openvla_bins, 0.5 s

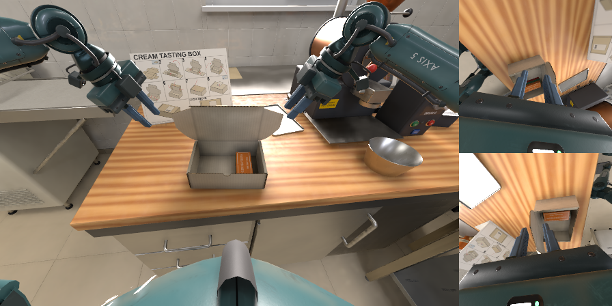R 169 -119 465, -37 53 77, -2 82 -57, 30. L -207 -95 442, 33 50 80, 36 -85 38, 32. Base. Head 2 42. Camera 439, 0 -74 -68

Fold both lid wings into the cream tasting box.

128 128 128 127 128 128 70 141 98 136 96 102 75 74 128 128 128 128 128
